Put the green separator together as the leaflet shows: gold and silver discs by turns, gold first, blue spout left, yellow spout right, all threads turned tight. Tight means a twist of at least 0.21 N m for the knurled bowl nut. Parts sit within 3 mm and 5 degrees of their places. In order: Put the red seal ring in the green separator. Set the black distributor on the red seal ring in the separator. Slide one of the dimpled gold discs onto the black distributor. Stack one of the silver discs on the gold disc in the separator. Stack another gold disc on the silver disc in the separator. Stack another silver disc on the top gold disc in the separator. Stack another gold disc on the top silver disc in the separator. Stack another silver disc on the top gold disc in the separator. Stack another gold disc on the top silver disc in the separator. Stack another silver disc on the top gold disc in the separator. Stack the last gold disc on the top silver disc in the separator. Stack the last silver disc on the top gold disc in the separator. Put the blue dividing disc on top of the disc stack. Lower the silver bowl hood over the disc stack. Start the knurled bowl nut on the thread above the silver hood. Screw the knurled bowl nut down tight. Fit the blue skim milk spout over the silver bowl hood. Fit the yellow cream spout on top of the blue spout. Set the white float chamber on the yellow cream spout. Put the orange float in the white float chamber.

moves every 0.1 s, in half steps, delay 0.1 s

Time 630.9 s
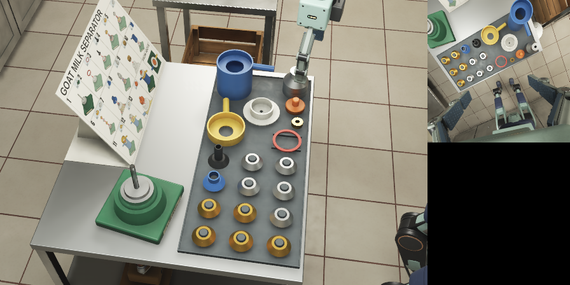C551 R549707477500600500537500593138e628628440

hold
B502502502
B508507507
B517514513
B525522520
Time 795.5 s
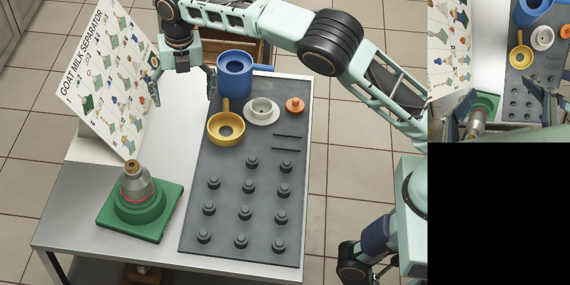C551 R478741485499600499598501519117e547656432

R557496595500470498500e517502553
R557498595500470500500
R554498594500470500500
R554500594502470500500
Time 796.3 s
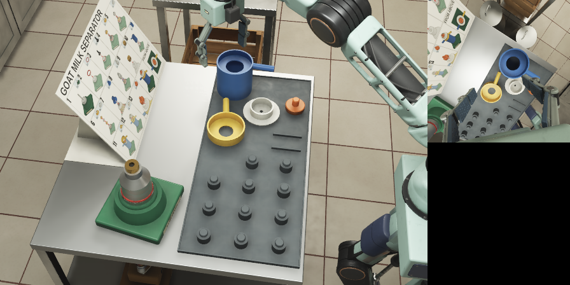C551 R503743526500600499578500562117e555661457

R528564547502472500500
R517552529502478500500
R508534516502486500500
R504518507
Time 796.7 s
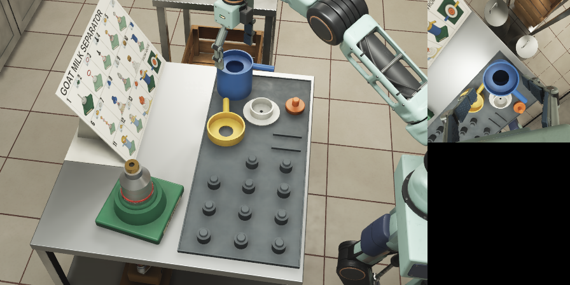C551 R510756537501600499563500578117e557669466

hold
hold
hold
hold
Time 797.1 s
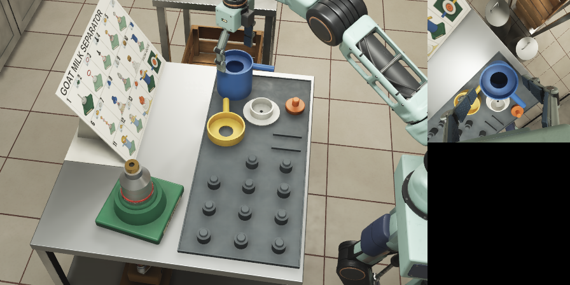C551 R510758538501600500561499579117e557669467

R499518502
R499538504499502502500
R500552502
R502556500
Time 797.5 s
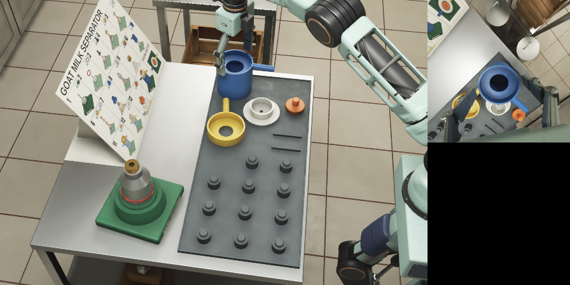C551 R510763539500600500562500579117e557671468

R500542500
R500528500
R500514500
hold
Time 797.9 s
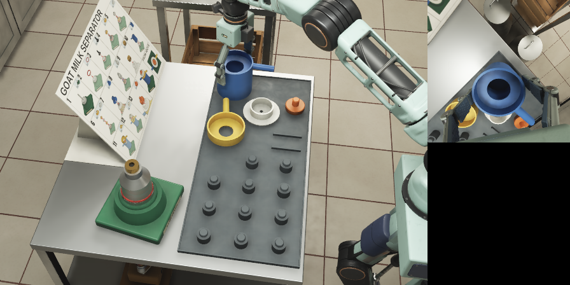C551 R510772539500600499562500579117e556675469

hold
R500498500500500500482
hold
hold
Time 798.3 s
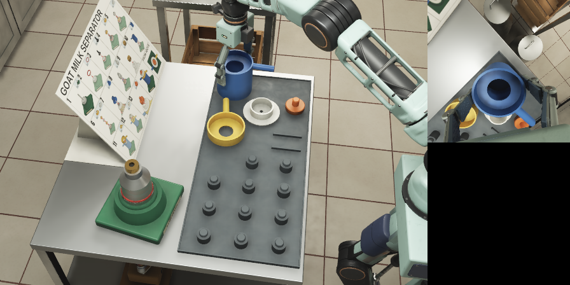C551 R510772539500600500562500579109e556675469

hold
hold
R500500500500500500492
hold
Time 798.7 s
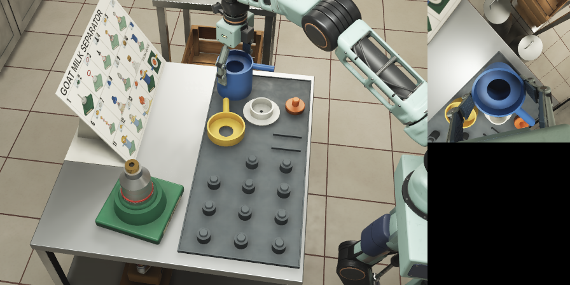C551 R510772539500600500562500579104e556675469

hold
R500478498
R496454493500502500500
R483442473502514500500
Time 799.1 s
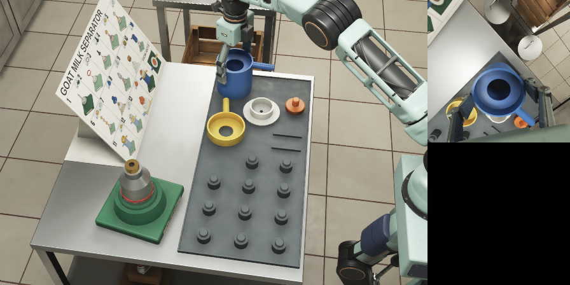C551 R510769539500600500562500579104e556674469

R471446450500526500500
R461454434500532500500
R457462428500536500500
R454468425500536500500e479474441
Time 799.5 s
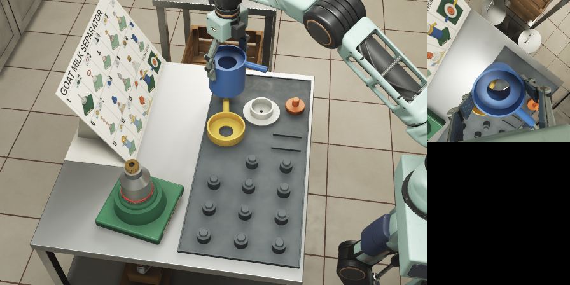C551 R503758527499600501576500564104e554665460

R454468425500536500500e480478443
R457466426498538500500e485480448
R459466428498538500500
R459468428498536500500
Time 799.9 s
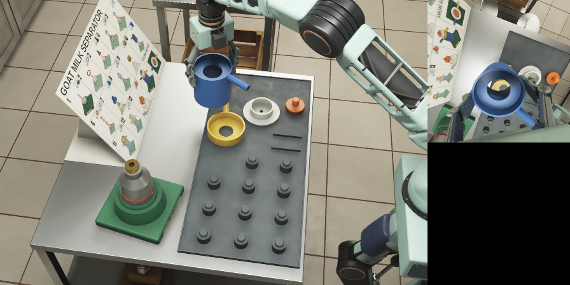C551 R493750511499600500592501539104e550660447

R454466425500536500500
R456466424500536500500
R457466426500538500500
R457466426499538502500
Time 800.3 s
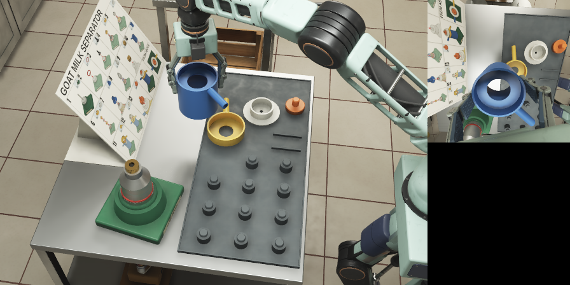C551 R484743494499600501599501512104e548656437

R457468426499536502500
R454466425498538500500
R455466427498538500500
R457468428500536500500
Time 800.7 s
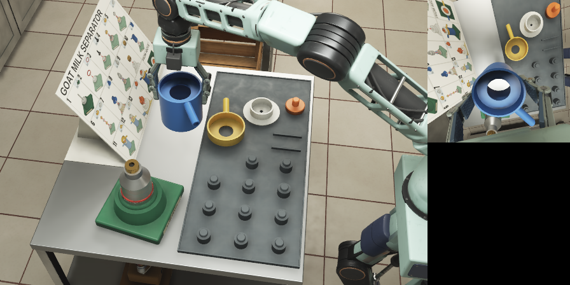C551 R474736477498600500598502483104e546655427

R457468426500536502500
R456468424499536502500
R456466424498538500500
R455466427498538500500
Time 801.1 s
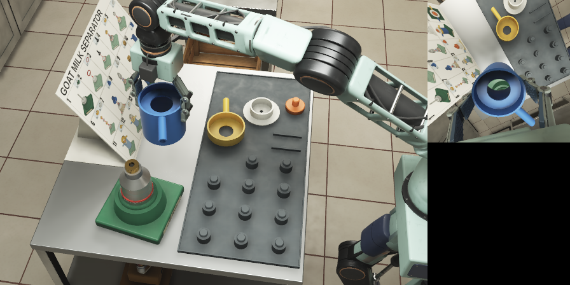C551 R464728461497600501590503456104e544657420

R454470425499538502500
R453478421499534502500
R453490417498530500500
R455512429498522500500
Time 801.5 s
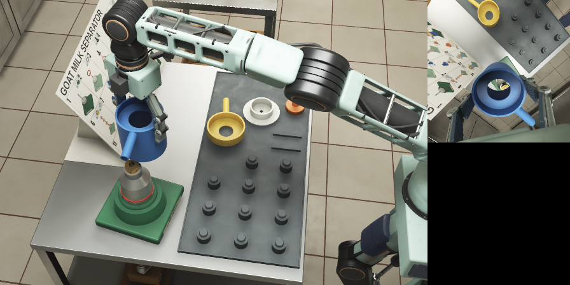C551 R454723444497600501574503433104e540663415

R466534447498516499500
R481556474499508496500
R492574494
R498584500498500499500
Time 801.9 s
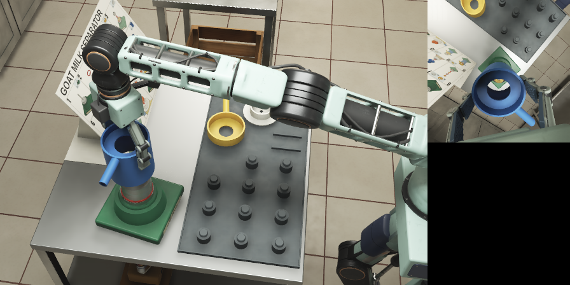C551 R448732434499600501567501426104e534673414

R500578500
R500562500
R500540500e494510485
R500518502
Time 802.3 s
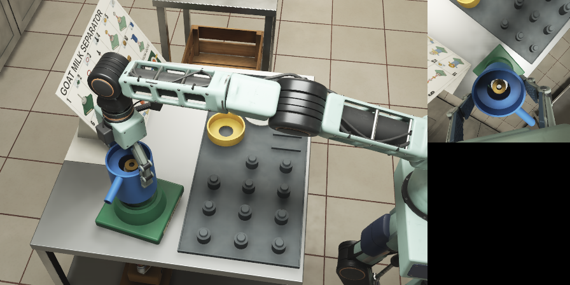C551 R448748434500600500567500426104e533675411

R500504500
hold
hold
hold
R502510500500502498500
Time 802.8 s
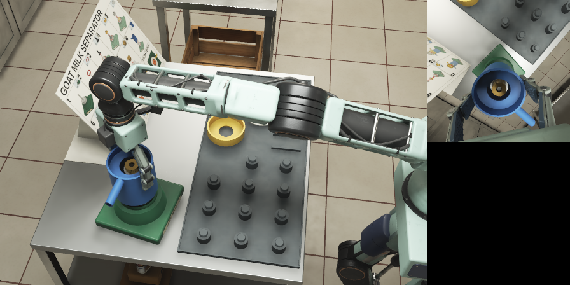C551 R448749434500600500567500426104e533676410

R504520499500504498500
R502524500
R502520500
R500518500
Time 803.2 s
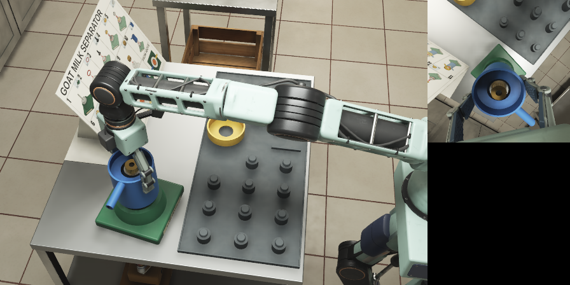C551 R448753434501600500566499425104e532677409

R500516500
hold
R500502500
hold
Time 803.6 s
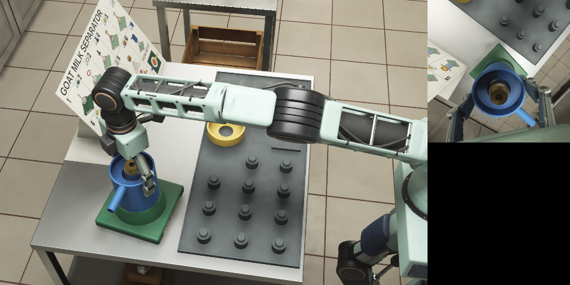C551 R449756434500600500566500425104e532678409

hold
R500502500500500500511
hold
hold
hold
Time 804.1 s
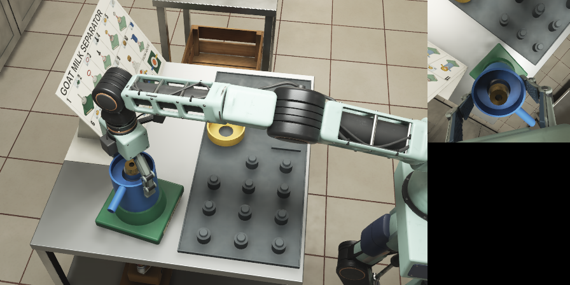C551 R449756434500600500566500425111e532678409

hold
hold
R514504515500498500500
R529510532500496500500
R546514550500492500500
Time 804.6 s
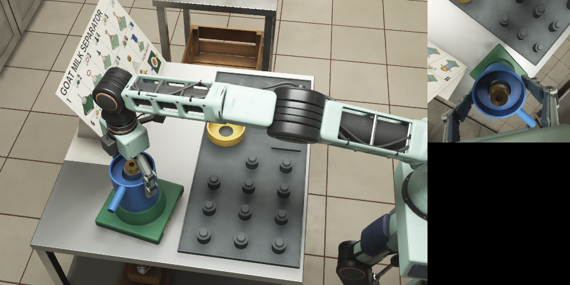C551 R450757435500600500566500425115e532677408

R559520564500490500500
R565522572500488500500
R566522574500488500500
R566522574502490500500
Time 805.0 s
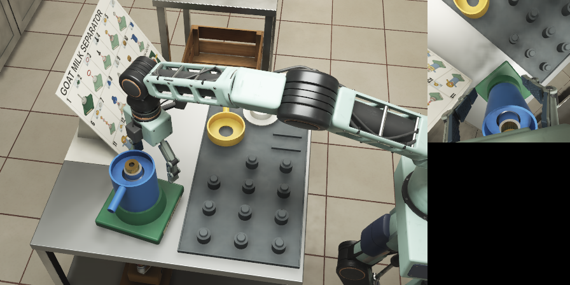C551 R461761448500600500572500430115e537668410

R565522572502490500500
R565522572500488498500
R566522574500488498500
R565524572500490500500
